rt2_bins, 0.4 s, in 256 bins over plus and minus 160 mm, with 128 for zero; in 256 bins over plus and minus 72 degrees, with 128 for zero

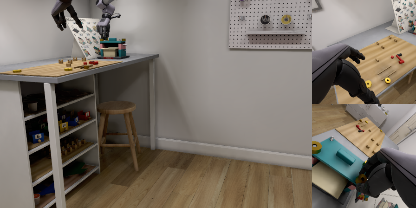R 388 -500 935, 0 -1 -100, -7 100 -1, 19, tips 16 29 124, 22 63 125, 5 62 125, -12 42 56, -28 40 51. L 161 200 1010, -12 -41 -90, -98 22 3, 96, tips 15 10 124, 26 -104 125, 5 -104 126, -11 -40 66, -27 -38 59. Base. Camera -689 1386 998, 34 -91 -24, -94 -35 -1

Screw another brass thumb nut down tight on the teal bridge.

0 129 128 128 128 128 45 244 128 128 128 128 128 128 128 128 128 128 128 128 128 128 128 128 128 128 128 128 128 0 128 128 128 128 128 128 128 128 128 128 128 128 128 128 128 128 128 128
